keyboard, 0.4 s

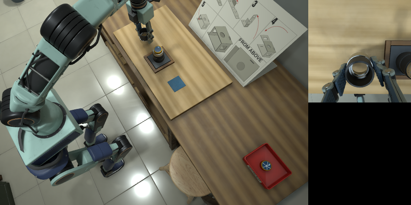R -105 732 619, 0 100 0, 72 0 -69, 54. Base. Camera 811, -8 93 36, 100 8 0

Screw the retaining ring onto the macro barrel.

> d26 r62 s42 e11 x9
